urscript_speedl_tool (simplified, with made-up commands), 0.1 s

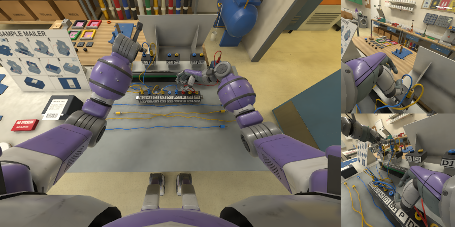R 42 472 398, -64 69 -32, -46 -2 89, 10, tips 18 29 108, 18 65 108, 6 43 72, -10 40 65. L -149 361 552, 41 68 61, 82 2 -57, 11, tips 17 -29 107, 18 -66 108, 6 -43 72, -10 -41 62. Base. Head 0 63. Camera 558, 0 89 45, 100 0 0

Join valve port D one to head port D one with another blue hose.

right: speedl(in_tool([0.000, -0.131, -0.216, 0.02, -0.52, 0.20]), a=5)
right: rq_move(218)
right: set_thumb([0.002, 0.011, -0.018])
right: set_index([0.000, 0.000, 0.000])
right: set_middle([-0.003, 0.000, 0.014])
right: set_ring([0.000, 0.000, 0.000])
left: speedl(in_tool([-0.091, 0.014, -0.218, -0.02, -0.48, 0.29]), a=5)
left: rq_move(218)
left: set_thumb([-0.001, -0.008, -0.018])
left: set_index([0.000, 0.000, 0.000])
left: set_middle([0.000, 0.000, 0.000])
left: set_ring([0.000, 0.000, 0.000])
set_base([0.000, 0.000, 0.00])
set_head([0.00, 0.00])
